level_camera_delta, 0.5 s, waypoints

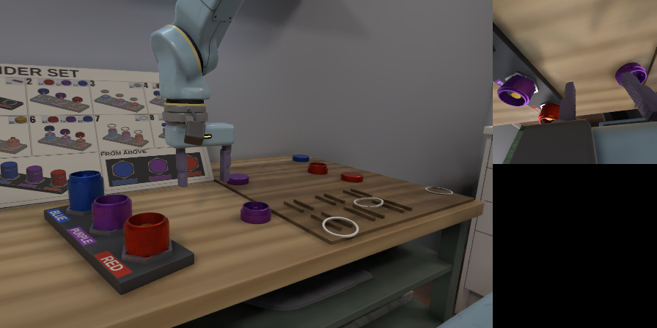R -93 134 496, -1 100 0, 86 0 51, 63. Base. Camera 206, 1 21 98, 100 -2 0

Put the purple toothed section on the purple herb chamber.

R591510492500391500500 B500500500
